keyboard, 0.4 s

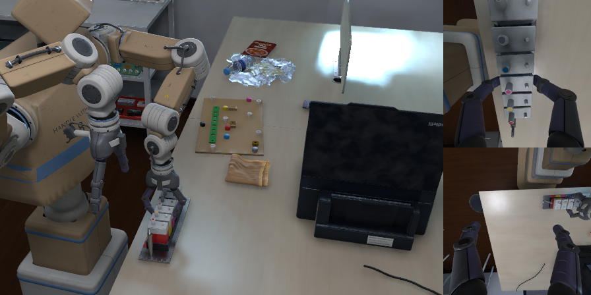R -220 709 932, 0 100 0, 25 0 97, 126, tips 0 -74 146, 0 74 147. L -143 1014 1217, 0 100 0, 99 0 -15, 49, tips 0 33 146, 0 -33 147. Base. Camera 1094, 1 55 84, 100 -2 0

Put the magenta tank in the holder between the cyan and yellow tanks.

L> d1 r30 w3 z13 thumb 0 10 0 index 0 -8 0
